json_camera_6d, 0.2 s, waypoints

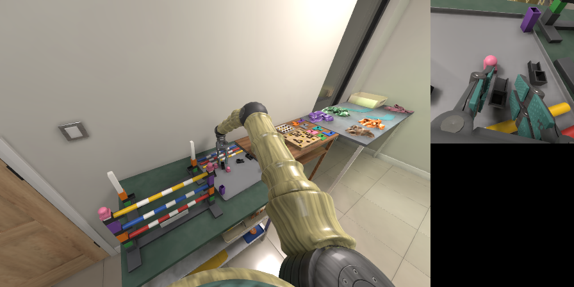R 55 131 1026, 7 98 -17, -99 6 -9, 38. Base. Camera 745, 0 -82 -57
{"arm": {"position": [0.055, 0.131, 1.026], "rotation": [0.080, -0.178, -0.981, -0.994, 0.057, -0.091], "gripper": 0.038}, "base": [0.000, 0.000, 0.000]}

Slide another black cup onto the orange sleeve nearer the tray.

{"arm": {"position": [0.055, 0.138, 1.031], "rotation": [0.067, -0.171, -0.983, -0.996, 0.051, -0.077], "gripper": 0.038}, "base": [0.001, 0.000, -0.001]}
